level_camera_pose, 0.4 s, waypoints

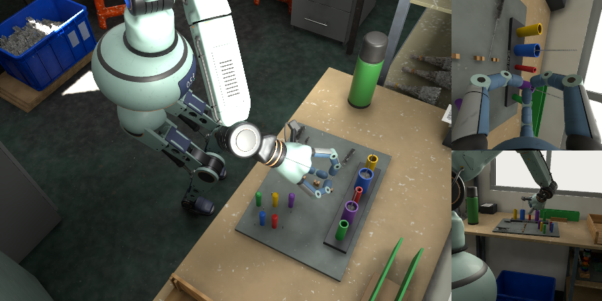R 179 791 494, 81 59 -4, 42 -62 -67, 15, tips 0 -16 133, 13 8 133, -14 8 132. Base. Camera 905, -6 80 59, 100 8 0
R545698373581559496542438433015t500500500i500500500m500500500 B500500500

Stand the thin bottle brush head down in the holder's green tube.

R547701380563578506577438486015m501499500
